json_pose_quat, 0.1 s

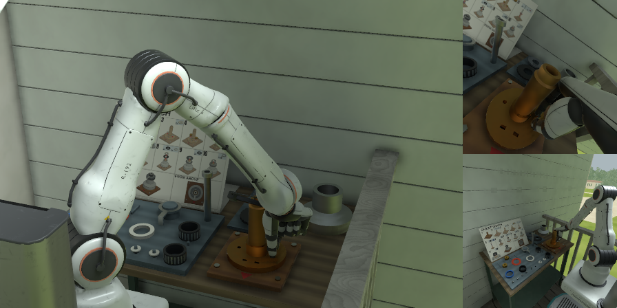R 529 -258 56, 5 8 -100, 100 -2 5, 1, tips 22 50 177, 23 81 179, 9 63 89, -14 60 80, -31 59 72. Base. Camera -803 -580 952, 86 29 -42, 32 -95 1
{"arm": {"position": [0.529, -0.258, 0.056], "rotation": [0.012, -0.714, -0.698, -0.045], "gripper": 0.001, "thumb": [0.022, 0.050, 0.177], "index": [0.023, 0.081, 0.179], "middle": [0.009, 0.063, 0.089], "ring": [-0.014, 0.060, 0.080], "little": [-0.031, 0.059, 0.072]}, "base": [0.000, 0.000, 0.000]}

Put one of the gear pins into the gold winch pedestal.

{"arm": {"gripper": 0.005, "thumb": [0.022, 0.048, 0.177], "index": [0.022, 0.084, 0.179], "middle": [0.009, 0.063, 0.092], "ring": [-0.014, 0.060, 0.081], "little": [-0.030, 0.058, 0.074]}}
